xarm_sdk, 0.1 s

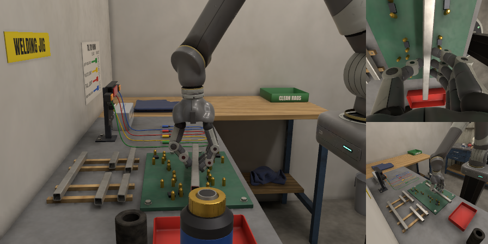R 470 -125 87, -5 1 -100, -99 10 5, 14, tips 0 -20 175, 30 17 178, 0 18 178, -30 18 177. Base. Camera 548 740 417, -5 -97 -25, -100 5 0
arm.set_servo_cartesian([469.6, -125.5, 86.8, 177.2, 0.2, -95.7])
arm.set_gripper_position(80)
arm.move_thumb(0.0, -20.1, 174.7)
arm.move_index(30.3, 17.2, 177.8)
arm.move_middle(0.0, 17.6, 177.6)
arm.move_ring(-30.3, 18.0, 177.3)
base.move(0.0, 0.0, 0.0)

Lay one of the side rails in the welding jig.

arm.set_servo_cartesian([435.6, -160.3, 84.7, 176.8, -0.1, -96.8])
arm.set_gripper_position(1)
arm.move_thumb(0.0, -2.3, 166.9)
arm.move_index(30.3, 6.3, 174.0)
arm.move_middle(0.0, 8.3, 174.0)
arm.move_ring(-30.3, 9.2, 174.1)
